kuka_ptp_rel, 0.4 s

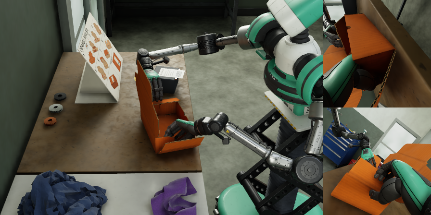R joints 62 46 -51 69 138 -78 -85, 543 -164 91, -1 61 -79, -1 79 61, 34, tips 15 23 124, 21 72 125, 4 72 125, -12 71 121, -27 73 109. L joints 32 33 -36 113 39 -53 -64, 556 66 28, 79 6 -61, -1 100 8, 0, tips 16 -39 124, 21 -52 126, 5 -52 125, -12 -51 121, -27 -48 108. Torso joints 239. Base. Camera 918 1228 1011, -23 -80 -56, -96 27 1

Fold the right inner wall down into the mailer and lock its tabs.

R: PTP_REL {A1 6.47, A2 1.71, A3 -7.39, A4 6.69, A5 -11.71, A6 4.18, A7 7.28}
R: GRIP(32.5)
R: SET_index({index_x 0.2, index_y -1.0, index_z 0.6})
L: PTP_REL {A1 0.01, A2 -0.03, A3 -0.02, A4 -0.07, A5 0.00, A6 0.02, A7 -0.02}
L: SET_index({index_x -0.3, index_y 0.9, index_z -1.0})
L: SET_middle({middle_x -0.1, middle_y -0.9, middle_z 0.0})
L: SET_ring({ring_x -0.4, ring_y -1.3, ring_z 1.4})
